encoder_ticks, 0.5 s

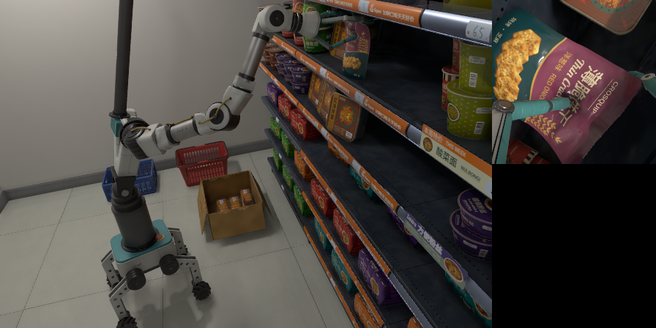R joints 128 44 -40 57 40 -76 9, 846 -617 1343, 92 -26 -28, 27 -8 96, 110, tips 0 -13 197, 75 43 199, -73 42 199. Torso joints 126. Base. Camera -35 -1574 1614, 35 79 -51, 88 -46 -12
3500,2544,1590,2702,2508,1180,2155,110,0,-13,197,75,43,199,-73,42,199,126,0,0,2048

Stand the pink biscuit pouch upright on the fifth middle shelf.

3440,2583,1623,2794,2502,1219,2190,119,0,-14,197,82,47,198,-79,46,198,126,0,0,2048
